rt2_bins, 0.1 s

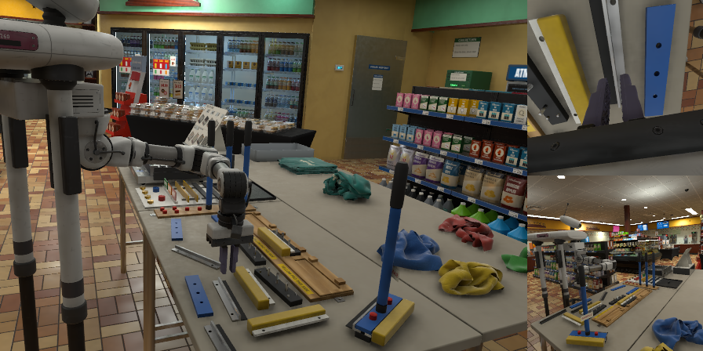R 419 -377 88, -1 1 -100, -93 38 1, 14. Base. Camera -286 -1088 583, 73 64 -24, 66 -74 6

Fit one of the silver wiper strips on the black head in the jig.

0 125 122 125 129 128 123 222 128 128 128
